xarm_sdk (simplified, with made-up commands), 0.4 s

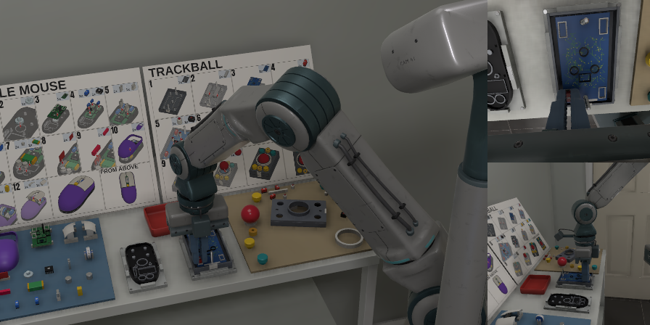R 525 164 858, -1 0 -100, -33 -94 0, 5. Camera -543 784 1857, 70 -47 -54, -57 -82 -2
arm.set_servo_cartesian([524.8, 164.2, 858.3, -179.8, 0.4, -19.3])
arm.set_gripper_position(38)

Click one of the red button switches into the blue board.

arm.set_servo_cartesian([524.9, 164.5, 858.2, -180.3, 0.2, -19.3])
arm.set_gripper_position(115)
